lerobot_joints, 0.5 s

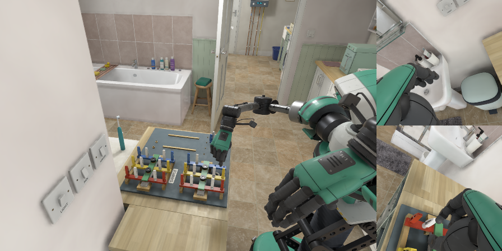R joints 70 59 -54 112 89 -67 -11, 487 -138 169, 3 4 -100, 52 85 5, 11, tips 15 29 124, 15 66 125, 7 44 68, -10 40 60, -22 40 55. L joints 118 58 -55 86 -100 111 -157, 473 347 483, 0 0 -100, -100 0 0, 96, tips 15 12 123, 21 -106 124, 4 -106 125, -13 -107 122, -28 -104 102. Torso joints 251. Base. Camera 707 603 831, -8 -84 -53, -100 9 1
{"right_j1.pos": 70.3, "right_j2.pos": 58.7, "right_j3.pos": -54.2, "right_j4.pos": 112.0, "right_j5.pos": 89.3, "right_j6.pos": -67.4, "right_j7.pos": -11.2, "right_grip.pos": 11, "right_thumb_x.pos": 14.6, "right_thumb_y.pos": 29.2, "right_thumb_z.pos": 124.2, "right_index_x.pos": 15.0, "right_index_y.pos": 65.5, "right_index_z.pos": 124.9, "right_middle_x.pos": 6.8, "right_middle_y.pos": 44.5, "right_middle_z.pos": 68.5, "right_ring_x.pos": -9.7, "right_ring_y.pos": 39.9, "right_ring_z.pos": 60.4, "right_little_x.pos": -22.0, "right_little_y.pos": 40.4, "right_little_z.pos": 54.8, "left_j1.pos": 118.5, "left_j2.pos": 58.0, "left_j3.pos": -54.8, "left_j4.pos": 85.5, "left_j5.pos": -100.3, "left_j6.pos": 111.1, "left_j7.pos": -156.8, "left_grip.pos": 100, "left_thumb_x.pos": 15.1, "left_thumb_y.pos": 12.0, "left_thumb_z.pos": 123.1, "left_index_x.pos": 21.1, "left_index_y.pos": -105.7, "left_index_z.pos": 124.2, "left_middle_x.pos": 4.0, "left_middle_y.pos": -106.2, "left_middle_z.pos": 125.3, "left_ring_x.pos": -12.5, "left_ring_y.pos": -106.9, "left_ring_z.pos": 121.5, "left_little_x.pos": -28.1, "left_little_y.pos": -104.4, "left_little_z.pos": 102.2, "t1.pos": 250.9, "forward.pos": 0.0, "left.pos": 0.0, "turn_left.pos": 0.0}

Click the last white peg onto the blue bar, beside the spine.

{"right_j1.pos": 66.7, "right_j2.pos": 79.7, "right_j3.pos": -49.3, "right_j4.pos": 120.5, "right_j5.pos": 84.3, "right_j6.pos": -64.1, "right_j7.pos": 11.6, "right_grip.pos": 11, "right_thumb_x.pos": 14.8, "right_thumb_y.pos": 29.1, "right_thumb_z.pos": 123.8, "right_index_x.pos": 14.8, "right_index_y.pos": 65.7, "right_index_z.pos": 124.9, "right_middle_x.pos": 6.4, "right_middle_y.pos": 43.5, "right_middle_z.pos": 74.0, "right_ring_x.pos": -9.7, "right_ring_y.pos": 39.9, "right_ring_z.pos": 64.8, "right_little_x.pos": -21.4, "right_little_y.pos": 38.9, "right_little_z.pos": 59.3, "left_j1.pos": 118.3, "left_j2.pos": 58.1, "left_j3.pos": -54.8, "left_j4.pos": 85.6, "left_j5.pos": -100.3, "left_j6.pos": 111.0, "left_j7.pos": -156.7, "left_grip.pos": 100, "left_thumb_x.pos": 15.1, "left_thumb_y.pos": 12.0, "left_thumb_z.pos": 123.1, "left_index_x.pos": 21.1, "left_index_y.pos": -105.7, "left_index_z.pos": 124.2, "left_middle_x.pos": 4.0, "left_middle_y.pos": -106.2, "left_middle_z.pos": 125.3, "left_ring_x.pos": -12.5, "left_ring_y.pos": -106.9, "left_ring_z.pos": 121.5, "left_little_x.pos": -28.1, "left_little_y.pos": -104.4, "left_little_z.pos": 102.2, "t1.pos": 251.1, "forward.pos": 0.0, "left.pos": -0.1, "turn_left.pos": 0.0}
